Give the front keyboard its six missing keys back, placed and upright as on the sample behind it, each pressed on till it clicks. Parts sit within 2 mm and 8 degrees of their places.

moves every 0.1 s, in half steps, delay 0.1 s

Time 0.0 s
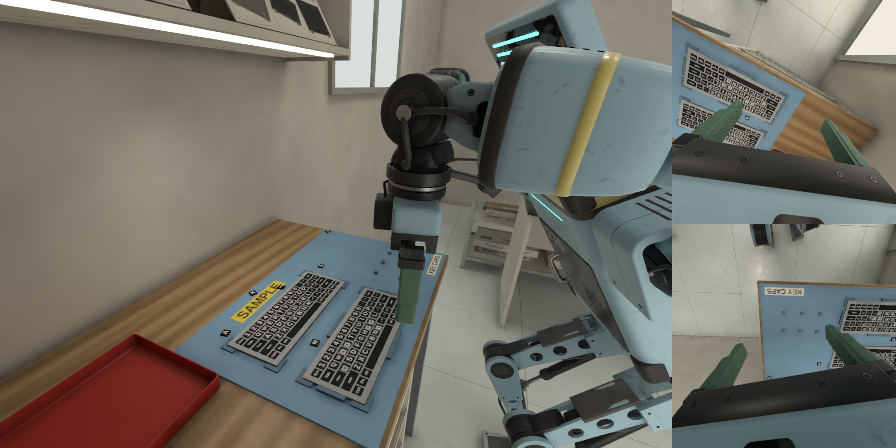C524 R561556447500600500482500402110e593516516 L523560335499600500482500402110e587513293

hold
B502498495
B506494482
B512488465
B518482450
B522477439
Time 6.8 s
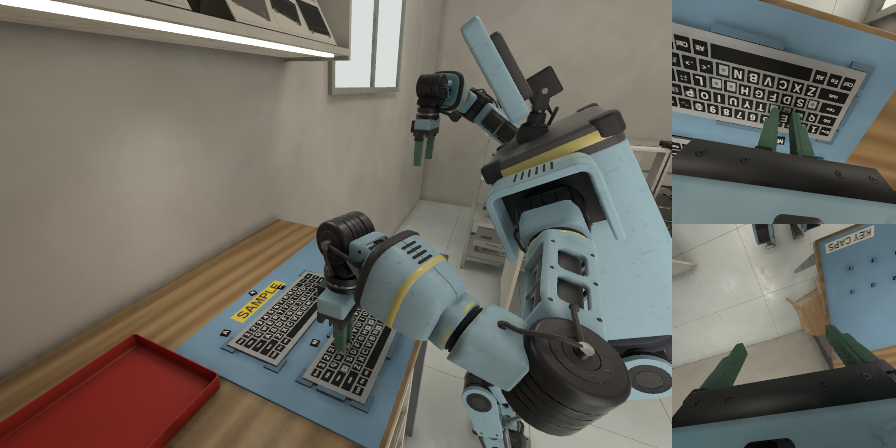C524 R569556501501600500450500414110e623516555 L504609362500600501457501410016e563573314

hold
hold
hold
L502502498
L503506497
L500508498
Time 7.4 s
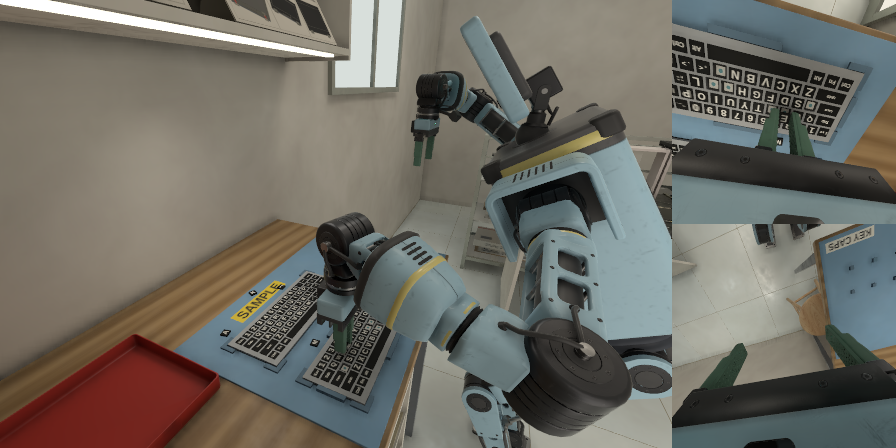C524 R569556501501600500450500414110e623516555 L505610361500600500457500410016e563573314

L500508498
L500506500
L500504500
L500502500
L500502500500500500504
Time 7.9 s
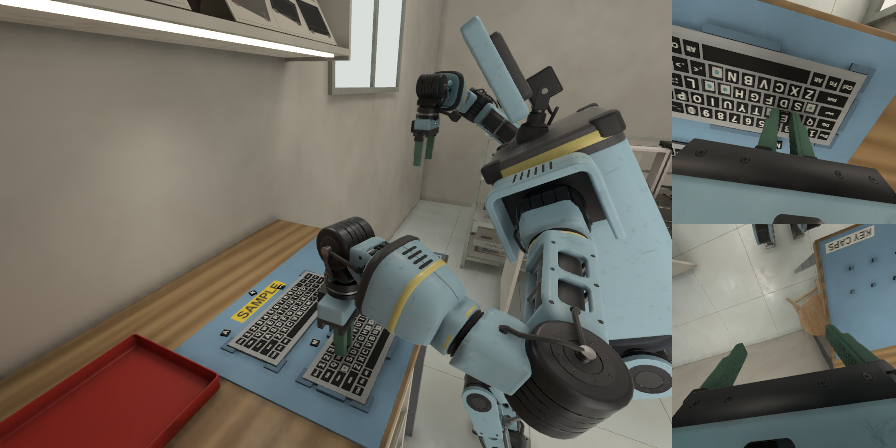C524 R569556501501600500450500414110e623516555 L505611361500600500457500410016e563574314

L500502500
hold
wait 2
L500496500
L500494500500500500488
hold
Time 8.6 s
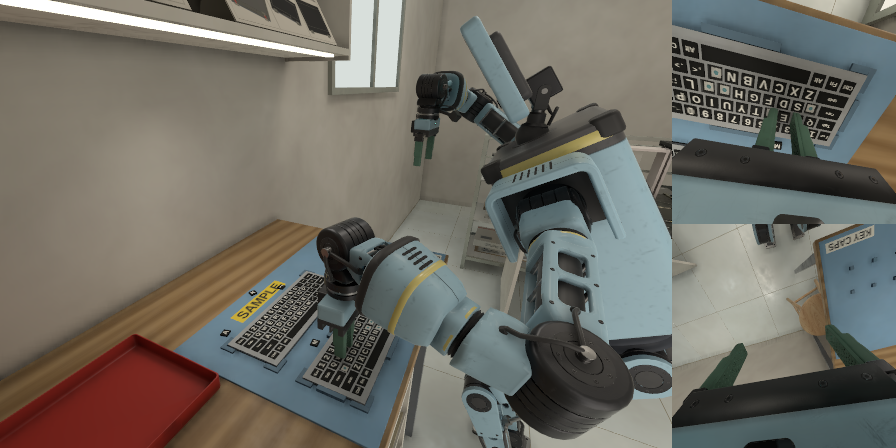C524 R569556501501600500450500414110e623516555 L505611361500600500457500410020e564574314

hold
hold
hold
L500504500
L500510500
L500516500
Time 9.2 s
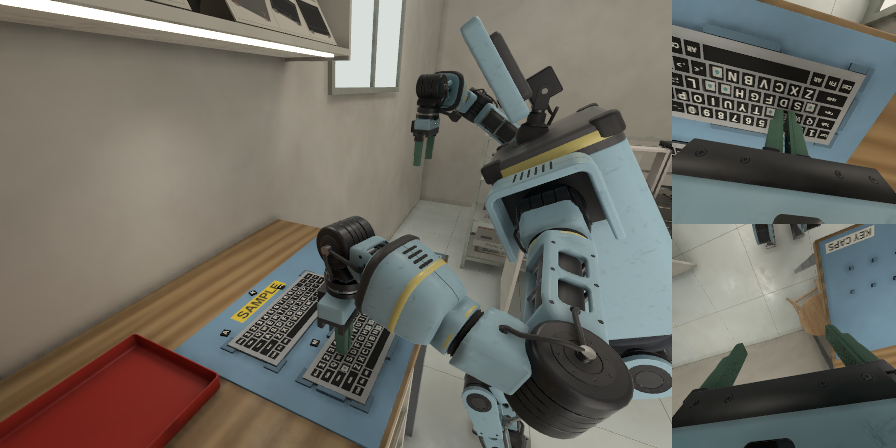C524 R569556501501600500450500414110e623516555 L505611361500600500457500410005e563574314

L500520500
hold
L500520500
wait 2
L500508500
L500496500500500498517
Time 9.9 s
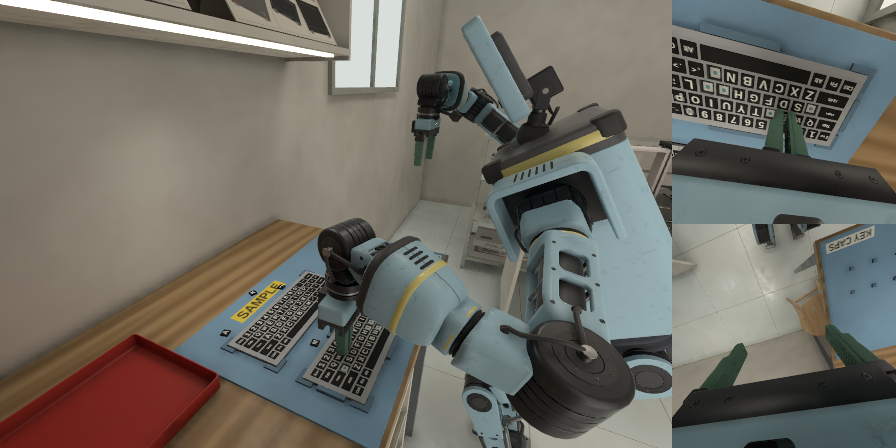C524 R570556501500600500450500414110e623516555 L505612361499600500457499410005e564574314

L496484501
L487474503502498500500
L466476507502496500500
L440484513500492500500
L410490519498490500500
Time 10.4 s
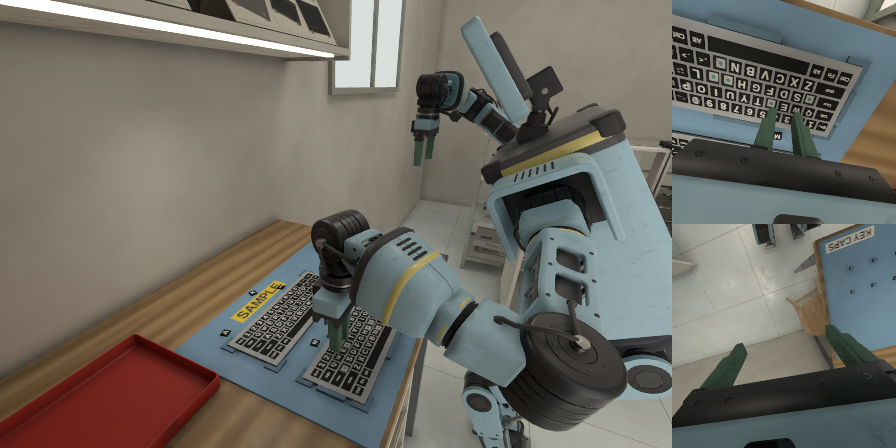C524 R569556501501600500450500414110e623516555 L501608362500600501459501409022e560570315

L389496523500488500500e423366553
L376502524500486500500e414376584
L374506526500484500500e409414605
L379510527502486502500e419450609
L392514524502488502500e427482609
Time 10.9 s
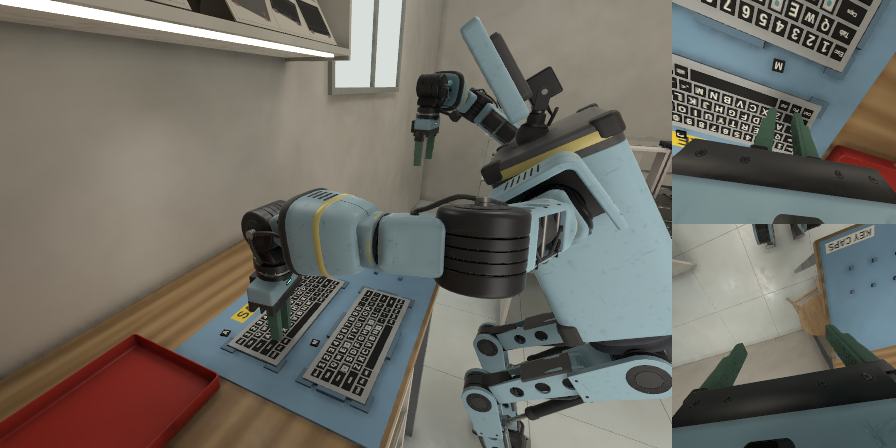C524 R569556501501600500450500414110e623516555 L472606367501600500470500405022e539540333

L404514520500490502500e439510603
L418514519500490502500
L440514513500492502500
L466510507
L485506503
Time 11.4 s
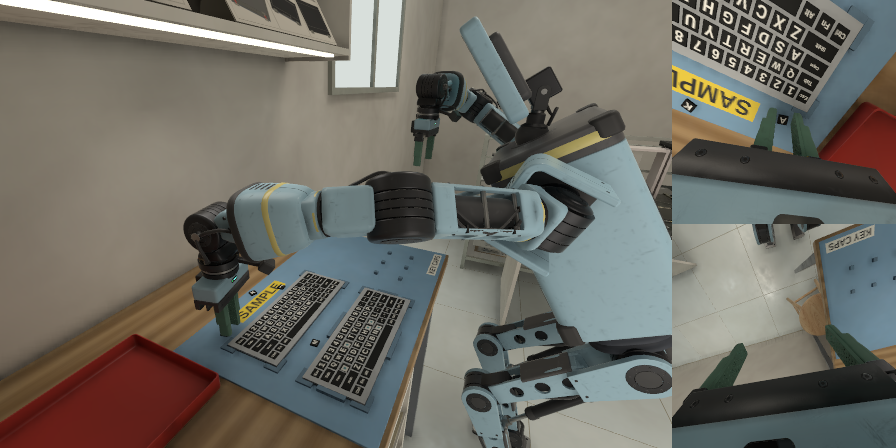C524 R569556501501600500450500414110e623516555 L448609372501600500479500402022e523542359

hold
hold
hold
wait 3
L498506498
L498512498
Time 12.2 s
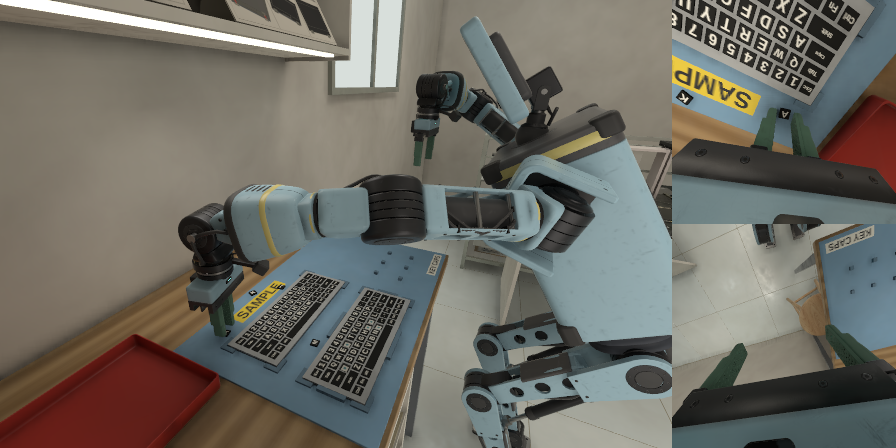C524 R569556501501600500450500414110e623516555 L446610373500600500480500402022e522544362

L500514498
L500512500500498500496
hold
L500504500500500500496
hold
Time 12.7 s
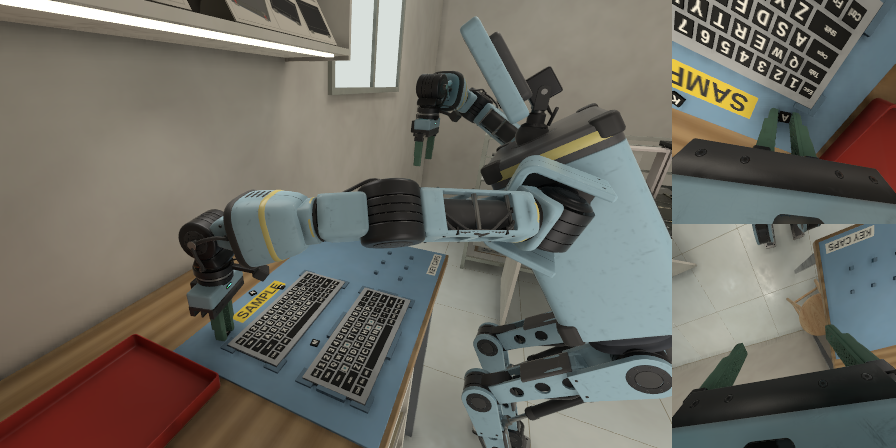C524 R569556501501600500450500414110e623516555 L446613372500600500480500402018e521545362

L500500500
L500492500
L500482498
L504476499
L511476496500502500500
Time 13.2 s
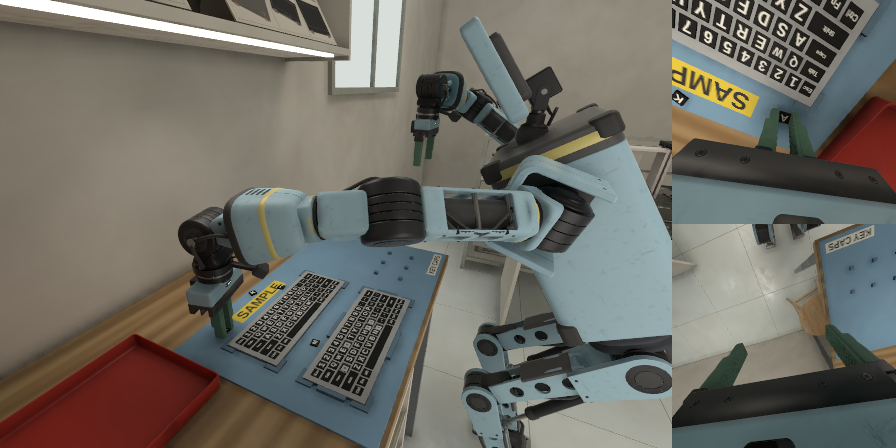C524 R569556501501600500450500414110e623516555 L446611372500600500480500402016e522544362

L527480489500504500500
L547484482500506500500
L571490473500508500500
L589494468500510500500
L602496465502512498500
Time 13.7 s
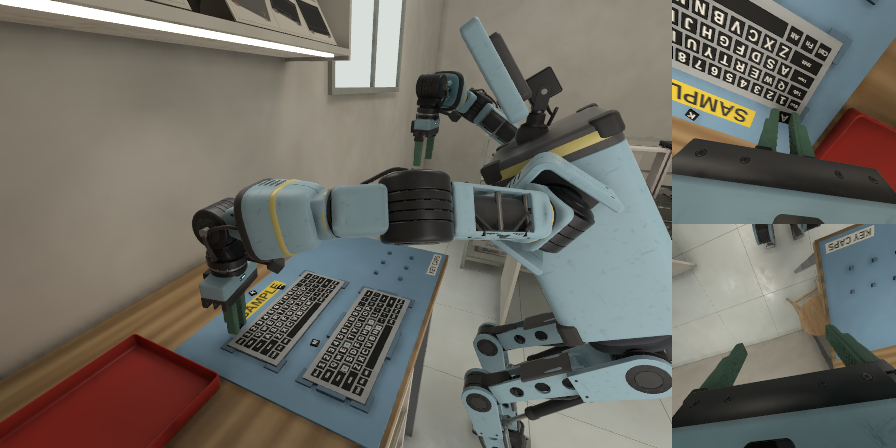C524 R569556501501600500450500414110e623516555 L456606368499600499476499403016e529538347

L607498462502512498500
L607502460500512498500
L605506461498512498500
L602510463498512498500
L600512465500512500500e578642464
